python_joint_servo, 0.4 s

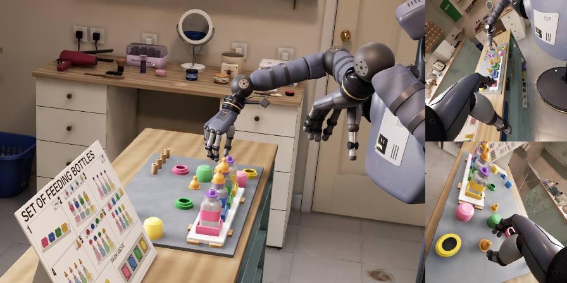R joints 74 104 -90 102 121 -47 -53, 385 -505 67, 0 0 -100, 81 58 1, 39, tips 15 20 125, 23 74 125, 6 73 125, -10 40 66, -22 39 59. L joints 95 64 -55 116 127 -89 -21, 370 200 342, 0 0 -100, -9 100 0, 96, tips 15 12 123, 21 -106 124, 4 -106 125, -13 -107 122, -28 -104 102. Torso joints 663. Camera 1022 1429 784, -29 -91 -32, -96 28 7
right.servo_j([1.285, 1.816, -1.575, 1.788, 2.110, -0.812, -0.932])
right.gripper.move(0.039)
right.move_thumb(0.015, 0.020, 0.125)
right.move_index(0.023, 0.074, 0.125)
right.move_middle(0.006, 0.073, 0.125)
right.move_ring(-0.010, 0.040, 0.066)
right.move_little(-0.022, 0.039, 0.059)
left.servo_j([1.660, 1.114, -0.964, 2.016, 2.215, -1.560, -0.373])
left.gripper.move(0.096)
left.move_thumb(0.015, 0.012, 0.123)
left.move_index(0.021, -0.106, 0.124)
left.move_middle(0.004, -0.106, 0.125)
left.move_ring(-0.013, -0.107, 0.122)
left.move_little(-0.028, -0.104, 0.102)
torso.move(0.663)

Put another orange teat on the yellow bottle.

right.servo_j([1.249, 1.771, -1.657, 1.755, 2.142, -0.714, -0.999])
right.gripper.move(0.022)
right.move_thumb(0.015, 0.029, 0.125)
right.move_index(0.023, 0.065, 0.125)
right.move_middle(0.006, 0.065, 0.125)
right.move_little(-0.021, 0.039, 0.059)
left.servo_j([1.660, 1.115, -0.964, 2.017, 2.215, -1.559, -0.374])
